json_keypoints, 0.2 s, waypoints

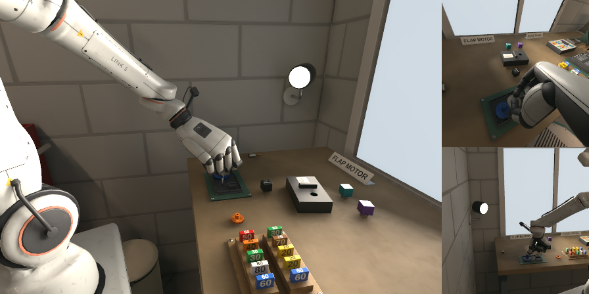R 502 137 52, 34 20 -92, 42 -91 -4, 0, tips 24 51 155, 26 78 157, 9 64 89, -14 60 80, -31 59 73. Base. Camera 192 -420 370, 44 82 -36, 88 -48 -1
{"arm": {"points": [461.4, 112.8, 162.5, 498.3, 145.7, 52.7, 506.7, 127.6, 51.9], "thumb": [24.4, 51.4, 154.8], "index": [26.0, 77.6, 157.0], "middle": [9.1, 64.0, 89.3], "ring": [-14.1, 60.1, 79.7], "little": [-30.9, 59.1, 72.5]}, "base": [0.0, 0.0, 0.000]}

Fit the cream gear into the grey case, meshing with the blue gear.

{"arm": {"points": [461.7, 113.4, 160.0, 498.5, 146.5, 50.3, 507.0, 128.1, 49.4], "thumb": [25.5, 60.2, 150.8], "index": [27.2, 69.5, 152.7], "middle": [9.1, 64.2, 89.5], "ring": [-14.3, 60.5, 79.2], "little": [-30.0, 58.9, 73.0]}, "base": [0.0, -0.1, 0.000]}
